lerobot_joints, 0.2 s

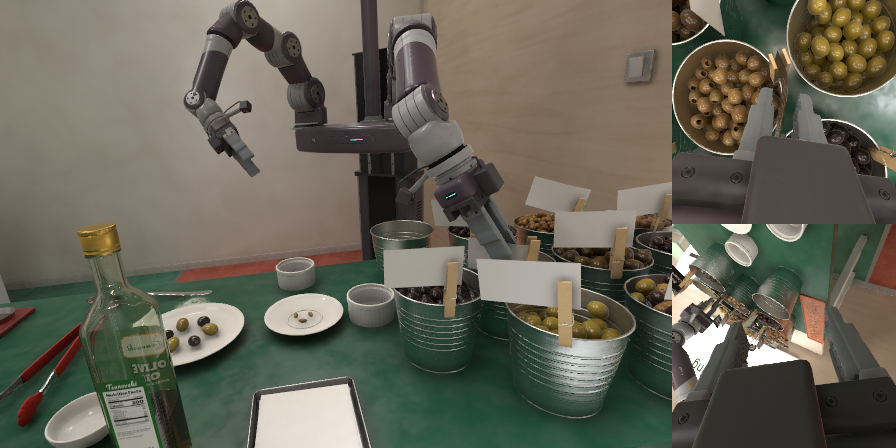R joints 3 32 22 96 62 56 -14, 456 -46 271, -3 73 -68, -61 -55 -57, 72. L joints 29 70 8 49 141 -54 -97, 510 564 173, -16 50 -85, 99 2 -17, 21. Torso joints 769. Camera 1052 690 376, -75 -60 -29, -61 79 -7
{"right_j1.pos": 3.0, "right_j2.pos": 32.4, "right_j3.pos": 21.7, "right_j4.pos": 95.8, "right_j5.pos": 61.5, "right_j6.pos": 56.1, "right_j7.pos": -14.2, "right_grip.pos": 77, "left_j1.pos": 28.7, "left_j2.pos": 69.7, "left_j3.pos": 7.7, "left_j4.pos": 48.8, "left_j5.pos": 141.0, "left_j6.pos": -54.0, "left_j7.pos": -96.7, "left_grip.pos": 23, "t1.pos": 768.7}

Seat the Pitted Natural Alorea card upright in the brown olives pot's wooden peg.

{"right_j1.pos": 3.0, "right_j2.pos": 32.4, "right_j3.pos": 21.7, "right_j4.pos": 95.8, "right_j5.pos": 61.5, "right_j6.pos": 56.1, "right_j7.pos": -14.3, "right_grip.pos": 77, "left_j1.pos": 28.7, "left_j2.pos": 69.7, "left_j3.pos": 7.7, "left_j4.pos": 48.8, "left_j5.pos": 141.0, "left_j6.pos": -54.0, "left_j7.pos": -96.7, "left_grip.pos": 7, "t1.pos": 768.7}
